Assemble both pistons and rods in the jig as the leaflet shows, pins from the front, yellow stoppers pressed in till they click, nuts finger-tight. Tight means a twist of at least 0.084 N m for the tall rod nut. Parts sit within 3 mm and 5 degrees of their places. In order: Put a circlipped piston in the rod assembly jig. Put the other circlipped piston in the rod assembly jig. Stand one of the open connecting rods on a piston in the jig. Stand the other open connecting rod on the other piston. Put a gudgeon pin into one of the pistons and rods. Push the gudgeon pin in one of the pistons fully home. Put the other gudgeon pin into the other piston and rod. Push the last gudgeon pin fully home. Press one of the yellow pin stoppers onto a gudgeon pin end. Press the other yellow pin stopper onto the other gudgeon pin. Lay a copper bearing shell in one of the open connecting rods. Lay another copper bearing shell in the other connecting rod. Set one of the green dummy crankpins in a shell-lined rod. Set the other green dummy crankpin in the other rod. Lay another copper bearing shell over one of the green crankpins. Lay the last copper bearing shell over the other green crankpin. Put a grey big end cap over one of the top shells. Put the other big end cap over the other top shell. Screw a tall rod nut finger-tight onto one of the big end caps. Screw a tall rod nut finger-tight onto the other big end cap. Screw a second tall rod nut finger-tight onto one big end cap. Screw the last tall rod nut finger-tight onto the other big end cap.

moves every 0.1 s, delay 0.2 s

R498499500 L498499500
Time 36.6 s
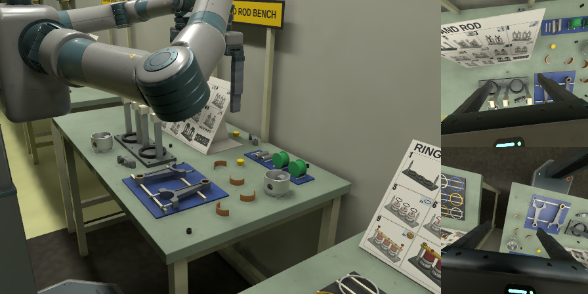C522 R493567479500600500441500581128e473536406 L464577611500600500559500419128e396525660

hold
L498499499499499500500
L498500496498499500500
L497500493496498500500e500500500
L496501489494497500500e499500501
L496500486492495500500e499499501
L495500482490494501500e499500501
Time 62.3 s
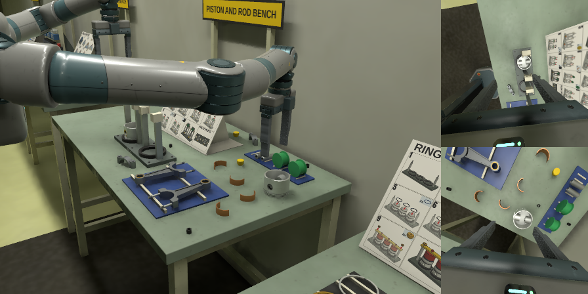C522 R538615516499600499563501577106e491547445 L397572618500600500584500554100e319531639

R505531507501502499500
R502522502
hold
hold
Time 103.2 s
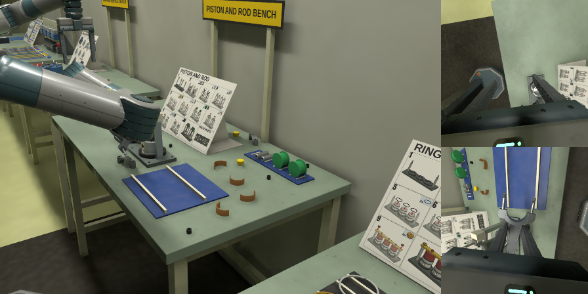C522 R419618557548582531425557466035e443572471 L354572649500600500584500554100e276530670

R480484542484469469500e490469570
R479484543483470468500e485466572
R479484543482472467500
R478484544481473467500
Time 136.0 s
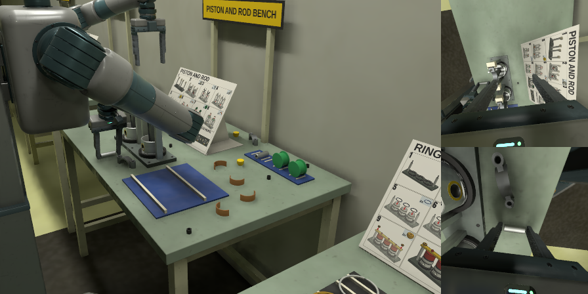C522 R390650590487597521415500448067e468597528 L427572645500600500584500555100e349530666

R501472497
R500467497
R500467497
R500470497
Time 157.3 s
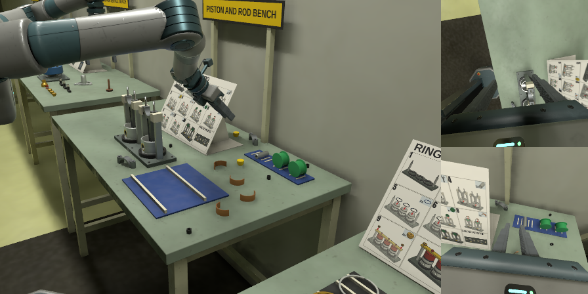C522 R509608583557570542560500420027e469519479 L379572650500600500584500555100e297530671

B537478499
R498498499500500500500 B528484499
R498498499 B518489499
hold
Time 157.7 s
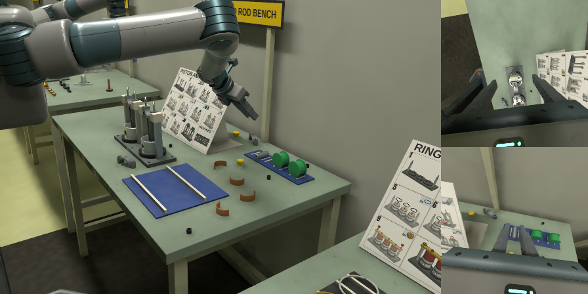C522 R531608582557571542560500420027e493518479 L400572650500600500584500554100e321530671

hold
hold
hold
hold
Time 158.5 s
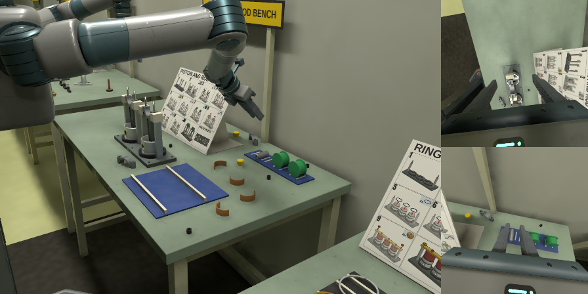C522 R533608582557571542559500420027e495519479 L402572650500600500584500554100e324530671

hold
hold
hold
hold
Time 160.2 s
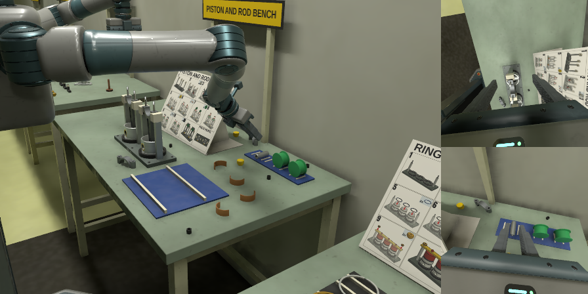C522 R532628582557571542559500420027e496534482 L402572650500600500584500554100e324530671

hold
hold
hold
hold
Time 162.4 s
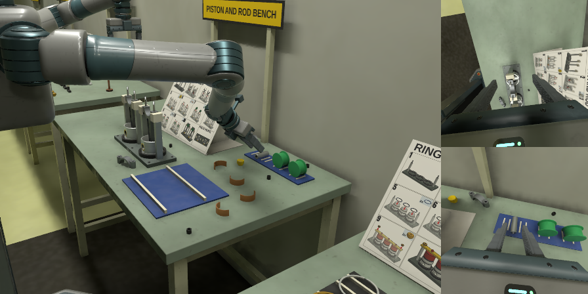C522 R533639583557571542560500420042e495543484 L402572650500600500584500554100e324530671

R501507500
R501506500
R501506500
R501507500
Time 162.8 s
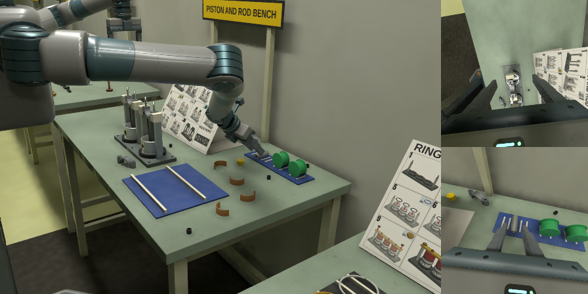C522 R533642583557571543560500420042e495544485 L402572650500600500584500554100e324530671

R501507500
R501507500
R501507500
R501507500
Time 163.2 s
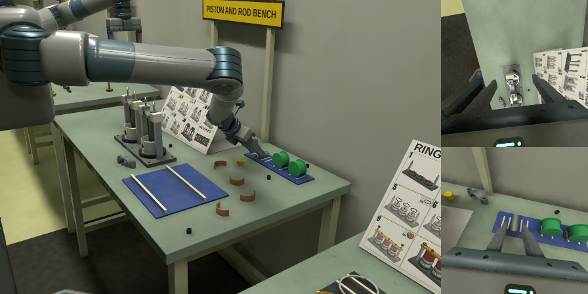C522 R534644584557571542560500420042e495546486 L402572650500600500584500554100e324530671

R501506500
hold
hold
hold
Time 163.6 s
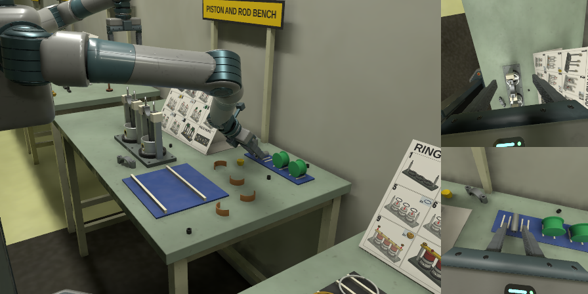C522 R535647584557571543560500420042e494549486 L402572650500600500584500554100e324530671

hold
R499499498500500500460
R499499498500500500460
R499499499500500500473
hold
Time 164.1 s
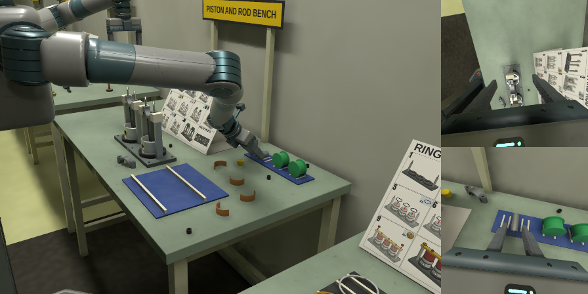C522 R535647584557571543560500420019e494549486 L402572650500600500584500554100e324530671

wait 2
R500490498
R499481498
R496467498e503475497
R491456499e503465498
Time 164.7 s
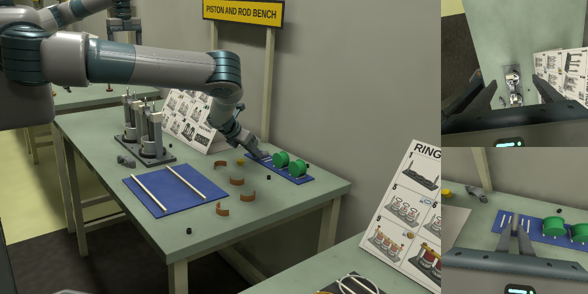C522 R534646584557571542560500420019e494547486 L402572650500600500584500554100e324530671

R483445499e503459497
R475438500500501500500e501455497
R465433500e500453496 Le503501500
R458432500500502500500e498453498
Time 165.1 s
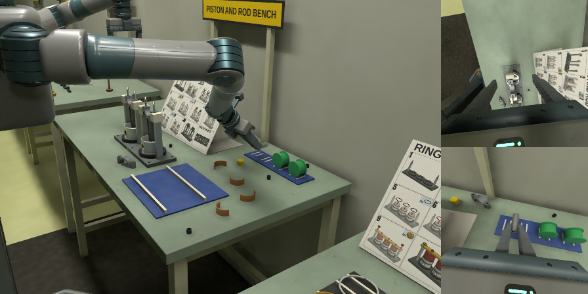C522 R532633584557570543560500420019e495536484 L402572650500600500584500554100e323530671

R453431500e496452500
R450431501e493451504
R449432501500501500500e491452506
R449432501500502500500e489452508
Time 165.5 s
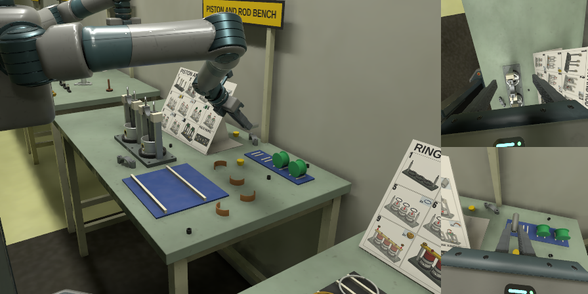C522 R520613585557570542559500419019e495521483 L402572650500600500584500554100e324530671

R451435500e487453509
R454439500e486455509
R458445500e485459510
R462451500
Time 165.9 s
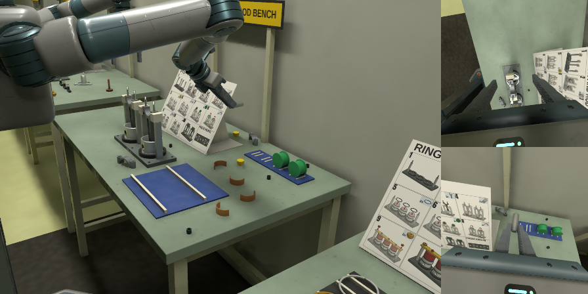C522 R505593585558570541558500418019e491506485 L402572650500600500584500554100e324530671

R468458500500501500500
R473464500
R479471500
R484477499
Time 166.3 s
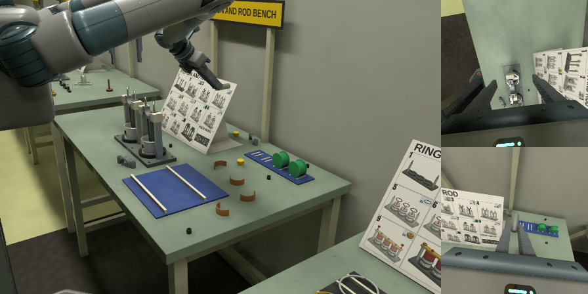C522 R494579585558570541557500418019e488498487 L402572650500600500584500554100e324530671

R489485499
R494492498
hold
R499498499500500500500
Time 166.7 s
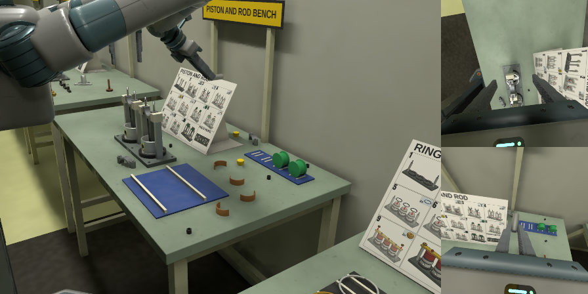C522 R488572585558570540557500418019e485492488 L402572650500600500584500554100e324530671

hold
hold
hold
B496505500
B488514501
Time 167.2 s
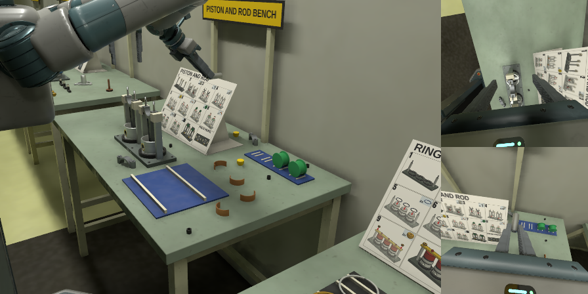C522 R488571586558571540557500418019e485492488 L402572650500600500584500554100e324530671

B479525501
B472534501
B466541502
B461547502
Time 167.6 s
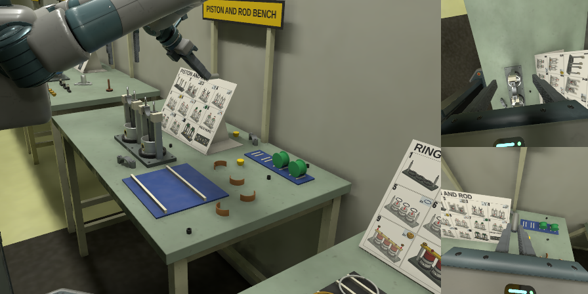C522 R483572587558571541557501418019e478491490 L397572651499600500584501554100e317530673

B458550502
B458551502
B459549502
R501499497 B461546502
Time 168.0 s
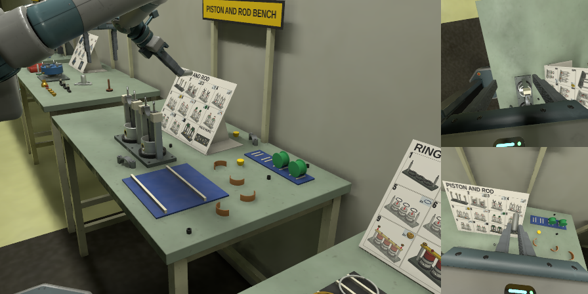C522 R458571597558571541557500418019e455491499 L371572660500600500584500555100e293530681

B466541502
B472534502
B479525501
B488515500
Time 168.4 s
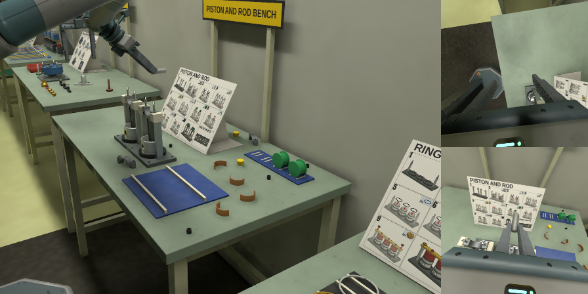C522 R431571606558570541558500418019e428492509 L344572669500600500583500555100e265530690

hold
hold
hold
hold
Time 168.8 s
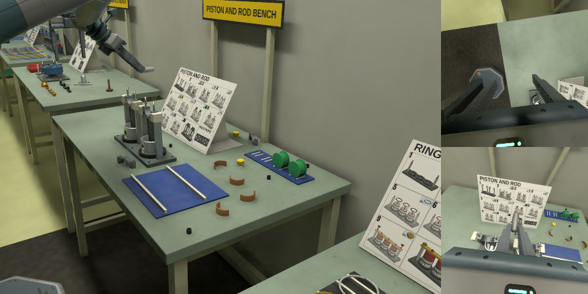C522 R425571608558571541558500418019e423492510 L338572672500600500583500555100e261530692

hold
hold
hold
hold
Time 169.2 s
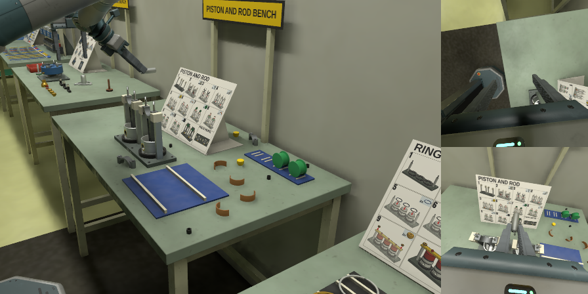C522 R425571608558571541558500418019e423491511 L338572672500600500583500556100e259530692

hold
hold
hold
hold
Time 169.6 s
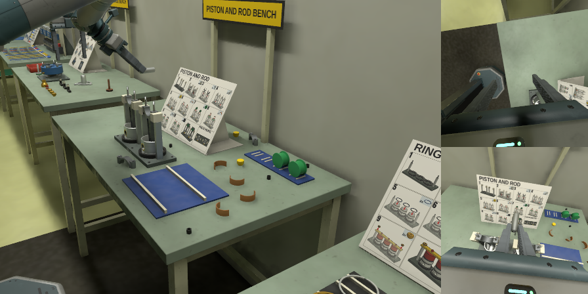C522 R426571608558571541558500418019e423492511 L338572671500600500583500556100e260530692

hold
hold
R493503496
R484507495
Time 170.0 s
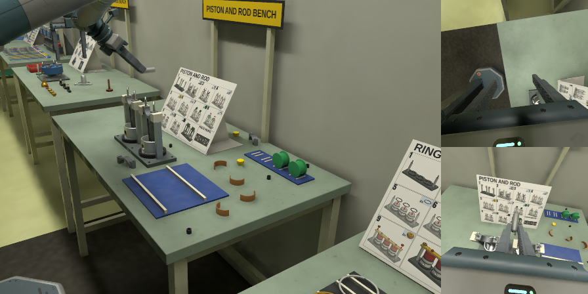C522 R425571608558571541558500418019e423492511 L338572672500600500583500555100e260530692

R471514492
R460519491
R450527489500501500500
R442534489
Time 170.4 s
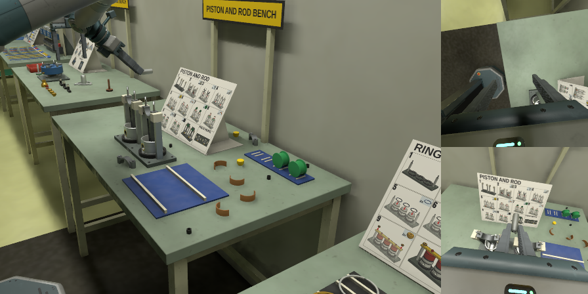C522 R420574607558571541558500418019e423493514 L338572671500600500583500555100e260530692

R438542489500502500500
R437549491
R441556494500502500500
R447563498
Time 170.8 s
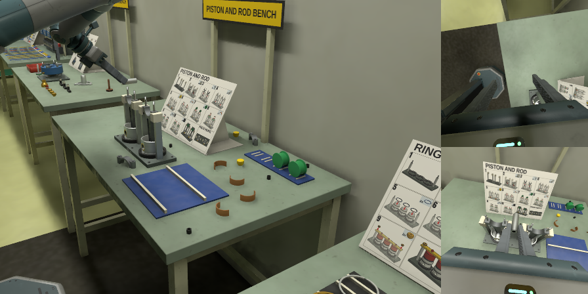C522 R403584604558570540557500418019e419499529 L338572672500600500583500556100e260530692

R456569503500502500500
R465573508
R474573511
R482570514500501501500
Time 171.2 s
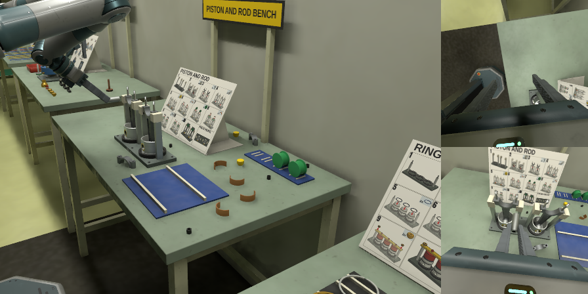C522 R388604604559570539555500417019e413517548 L338572672500600500583500556100e260530692

R491564515e486551522
R499556516
R507546515
R512536514
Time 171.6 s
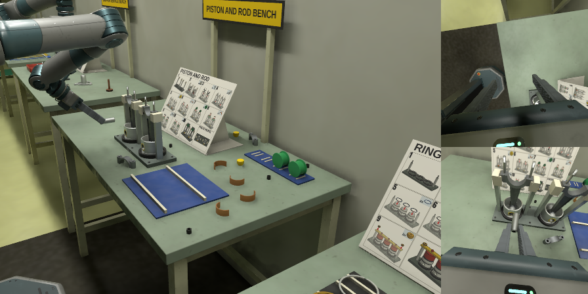C522 R383625608559571538554500416019e408534556 L338572672500600500583500555100e260530692

R515525512
R514517510
R510509506
hold
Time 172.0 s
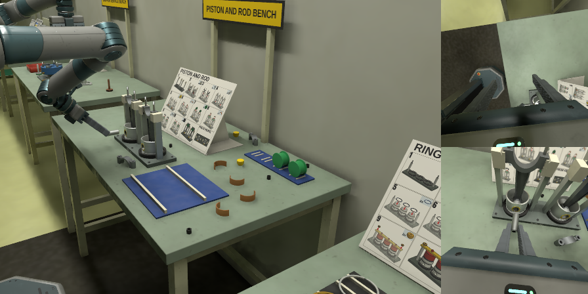C522 R385636613559571538554500416019e408539557 L338572672500600500583500555100e260530692

hold
hold
R500499499501500499500
hold
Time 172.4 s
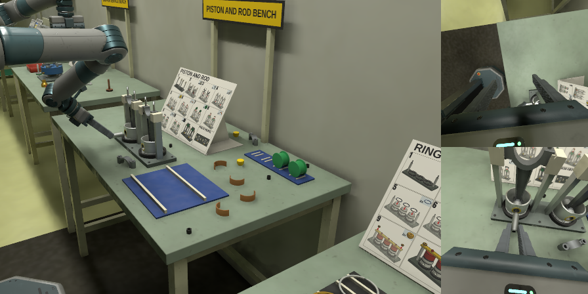C522 R388639615559571538554500416019e408541556 L338572672500600500583500555100e260530692

hold
hold
hold
R500498499500500500500
R501498500
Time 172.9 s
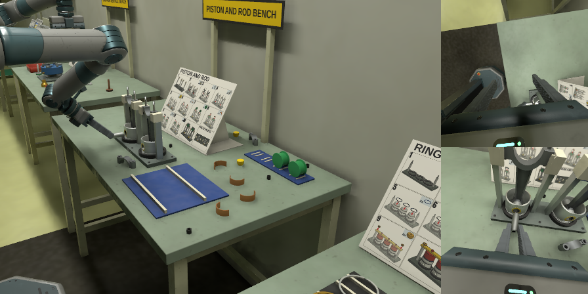C522 R388639615560570539554500416019e408541556 L338572672500600500583500556100e260530692

R503497501
R504498502
R505498502
R505498502
R505498502
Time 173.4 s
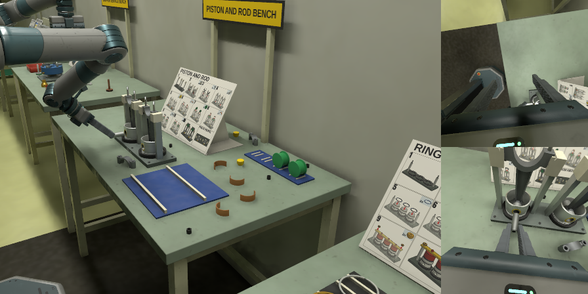C522 R389639615560571538554500416019e408540556 L338572672500600500583500555100e260530692

R506498503
R506499503
R506499503
R506499502
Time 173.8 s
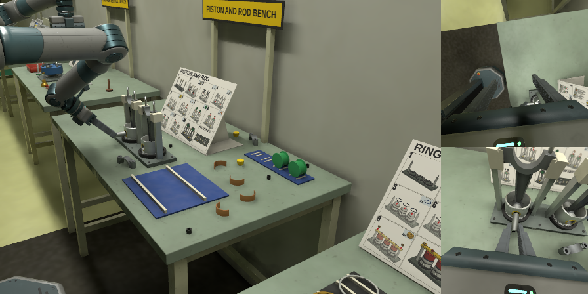C522 R391638617560571538554500416019e409540555 L338572672500600500583500555100e260530692

R506499502
R506499502
R506499502
R506499503
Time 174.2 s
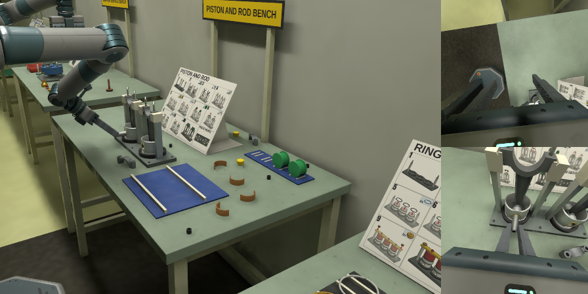C522 R393638618559571539554500416019e409540555 L338572672500600500583500555100e260530692

R506499503
R506499503
R506499503
R506499502
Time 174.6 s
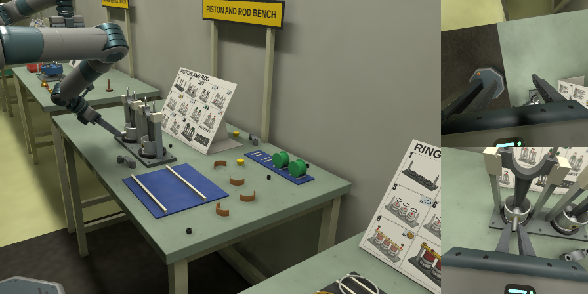C522 R395638619560570538554500416019e410539554 L338572672500600500583500556100e260530692

R506499503
R506499503
R506499503
R505499502
